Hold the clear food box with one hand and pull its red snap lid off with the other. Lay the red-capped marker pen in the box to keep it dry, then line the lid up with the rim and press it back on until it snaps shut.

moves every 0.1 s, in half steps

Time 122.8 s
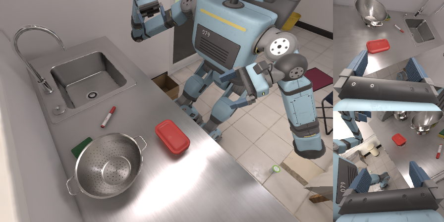C553 R484588444532544416405518473094e446650535 L546598339415553498485479597094e642652316

hold
R499500498
R498502487499496498500
R494504470496490497500e499504485
R490508447495486494500e497504477
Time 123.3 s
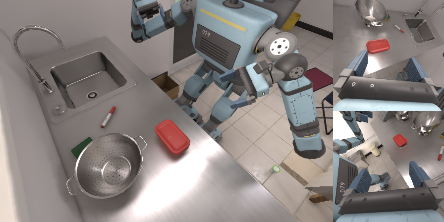C553 R483588441536542417407519469094e446651533 L546598339415553498485479597094e642652316

R486514427494482492500e498506463
R485526405491478491500e499508453
R487538386489478492500e500508449
R490554371489480492500e501508439
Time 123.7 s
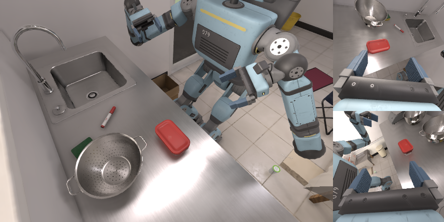C553 R480594421551535422414522454094e446652523 L546598339415553498485479597094e642652316

R495574358488482493500e504508436
R502594350489486496500e505506433
R512612352491490500500e506504430
R519628357492492506500e509502431
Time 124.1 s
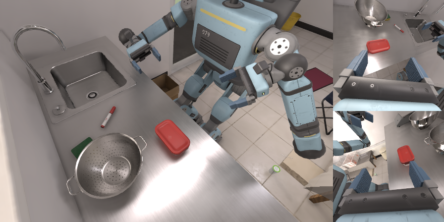C553 R481614389562527426421521442094e447653508 L546598339415553498485479597094e642652316

R521640370494496510500e510500435
R524644386495498513500e510498439
R523640406497500517500e509496446
R519630426499502521500e510496453
